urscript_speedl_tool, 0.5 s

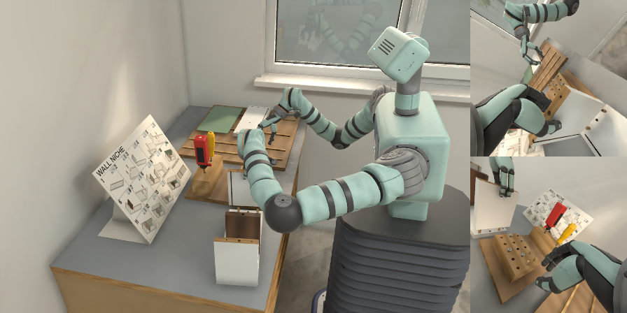R 106 754 1327, -7 97 -25, -98 -11 -16, 20, tips 12 23 104, 20 56 105, 5 56 105. L 23 729 1074, -20 98 1, -10 -1 -100, 14, tips 12 -23 104, 19 -50 105, 5 -50 105. Base. Camera 912, -1 52 85, 100 2 0

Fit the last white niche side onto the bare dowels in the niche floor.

speedl(in_tool([0.000, 0.000, 0.000, 0.00, 0.00, 0.00]), a=5) # right
rq_move(192) # right
set_thumb([0.000, 0.000, 0.000]) # right
set_index([0.000, 0.000, 0.000]) # right
set_middle([0.000, 0.000, 0.000]) # right
speedl(in_tool([0.004, -0.001, 0.004, -0.09, -0.01, 0.02]), a=5) # left
rq_move(253) # left
set_thumb([0.000, 0.000, 0.000]) # left
set_index([0.000, 0.000, 0.000]) # left
set_middle([0.000, 0.000, 0.000]) # left
set_base([0.000, 0.000, 0.000])
